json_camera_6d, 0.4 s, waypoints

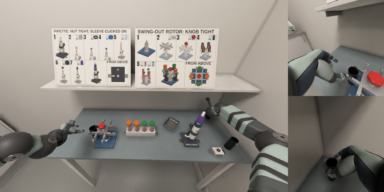R 527 114 746, 9 14 99, 99 7 -10, 26, tips 13 13 105, 13 66 105, 5 36 62, -9 34 55. L -343 173 511, 35 29 89, 85 31 -44, 26, tips 12 -13 104, 12 -67 105, 5 -36 62, -8 -33 55. Base. Head -12 35. Camera 611, 0 -82 -58
{"right": {"position": [0.527, 0.114, 0.746], "rotation": [0.079, -0.987, 0.138, 0.993, 0.066, -0.096], "gripper": 0.026, "thumb": [0.013, 0.013, 0.105], "index": [0.013, 0.066, 0.105], "middle": [0.005, 0.036, 0.062], "ring": [-0.009, 0.034, 0.055]}, "left": {"position": [-0.343, 0.173, 0.511], "rotation": [0.403, -0.904, 0.141, 0.845, 0.309, -0.436], "gripper": 0.026, "thumb": [0.012, -0.013, 0.104], "index": [0.012, -0.067, 0.105], "middle": [0.005, -0.036, 0.062], "ring": [-0.008, -0.033, 0.055]}, "base": [0.000, 0.000, 0.000], "head": [-0.209, 0.612]}

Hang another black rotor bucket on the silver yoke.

{"right": {"position": [0.528, 0.115, 0.750], "rotation": [0.078, -0.987, 0.137, 0.993, 0.065, -0.095], "gripper": 0.018, "thumb": [0.013, 0.019, 0.105], "index": [0.013, 0.061, 0.105], "middle": [0.005, 0.037, 0.062], "ring": [-0.008, 0.034, 0.056]}, "left": {"position": [-0.343, 0.173, 0.510], "rotation": [0.403, -0.905, 0.140, 0.845, 0.309, -0.436], "gripper": 0.026, "thumb": [0.012, -0.013, 0.104], "index": [0.012, -0.066, 0.105], "middle": [0.005, -0.036, 0.062], "ring": [-0.008, -0.034, 0.055]}, "base": [0.000, 0.000, 0.000], "head": [-0.211, 0.614]}
